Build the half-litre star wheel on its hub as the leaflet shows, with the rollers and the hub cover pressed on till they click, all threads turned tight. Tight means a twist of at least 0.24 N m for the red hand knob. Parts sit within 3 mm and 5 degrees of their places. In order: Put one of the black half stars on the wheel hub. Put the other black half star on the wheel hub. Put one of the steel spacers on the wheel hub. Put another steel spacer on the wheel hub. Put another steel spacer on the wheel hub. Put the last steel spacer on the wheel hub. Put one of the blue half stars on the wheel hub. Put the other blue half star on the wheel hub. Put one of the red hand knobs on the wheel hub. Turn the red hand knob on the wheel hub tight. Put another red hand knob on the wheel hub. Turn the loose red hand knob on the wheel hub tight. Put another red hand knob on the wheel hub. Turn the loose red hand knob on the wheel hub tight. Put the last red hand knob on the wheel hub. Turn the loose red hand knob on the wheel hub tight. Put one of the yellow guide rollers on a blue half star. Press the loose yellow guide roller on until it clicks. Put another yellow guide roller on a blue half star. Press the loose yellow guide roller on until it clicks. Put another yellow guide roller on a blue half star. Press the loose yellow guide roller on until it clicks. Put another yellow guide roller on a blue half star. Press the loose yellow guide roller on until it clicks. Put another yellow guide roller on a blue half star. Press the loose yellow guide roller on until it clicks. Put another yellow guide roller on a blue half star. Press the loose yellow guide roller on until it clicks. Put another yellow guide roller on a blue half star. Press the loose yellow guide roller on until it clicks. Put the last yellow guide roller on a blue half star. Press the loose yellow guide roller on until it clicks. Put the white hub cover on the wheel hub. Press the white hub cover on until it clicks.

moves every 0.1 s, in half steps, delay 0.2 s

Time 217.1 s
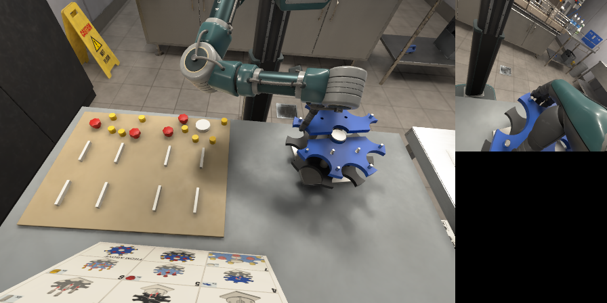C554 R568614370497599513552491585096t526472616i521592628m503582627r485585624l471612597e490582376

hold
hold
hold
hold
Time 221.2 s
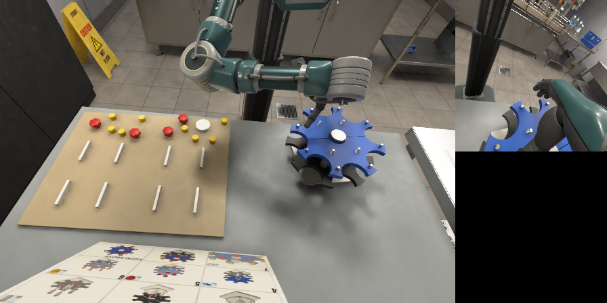C554 R568608370497599512552491585096t517468611i521613619m504610623r487614618l470622588e490581375

Rt502506504l501497503
Rt502505503l500498502
Rt501504502l500498502
Rt500503502i500499501r501499500
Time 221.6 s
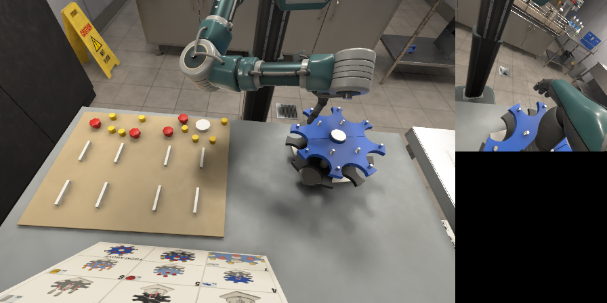C554 R568605370497599513552491585096t515474616i521615619m504615620r487615617l472616593e490580374

Rt500505503i501496503m501497502r500477503l500491506
Rt499507504i502493504m501494503r501441490l503462512
Rt499508504i502492504m502492504r502433465l506433493
Rt499506503m501494503r503454449l506437464
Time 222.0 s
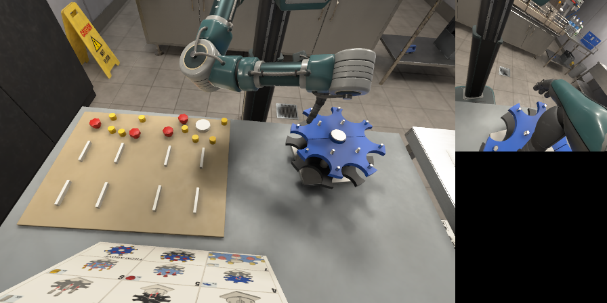C554 R568606370497599513552491585096t516479618i522614620m504615621r487609618l472612597e490580374

Rr502483461l504465455
Rl501492472
Rl501500492
Rr500500498l501500498
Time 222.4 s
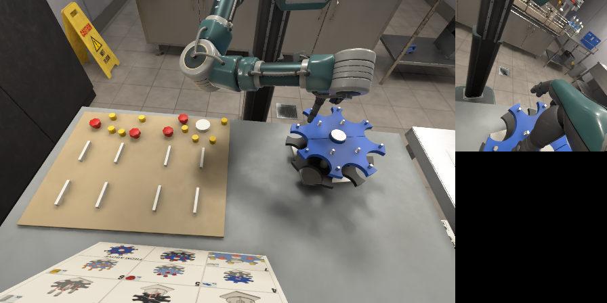C554 R568606370497599513552491585096t515487623i523606624m506607625r490541572l478538571e490580374

Rl500501497
Rr500500499l500501497
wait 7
R495488502500498500500t500507501i500496501m500497500
R481482504t500512501i500488501m500492500
